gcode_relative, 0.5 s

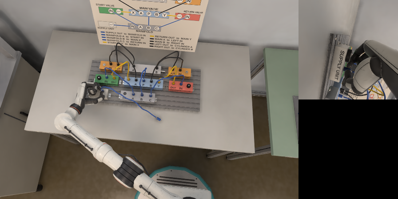R 661 527 61, 47 -77 -44, 86 51 3, 0, tips 24 53 155, 26 80 157, 9 64 89, -14 62 79, -31 60 72. Base. Camera 232 213 1230, 32 4 -95, 10 -99 0

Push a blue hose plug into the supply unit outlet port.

G91 G1 X0.0 Y0.0 Z0.0 A0.0 B0.0 C0.0 S7.8
M100 (thumb) -0.5 -8.1 0.8
M100 (index) -1.6 8.6 0.7
M100 (middle) 0.0 -0.5 4.9
M100 (ring) 0.4 -2.7 2.7
M100 (little) 0.7 -1.1 2.2
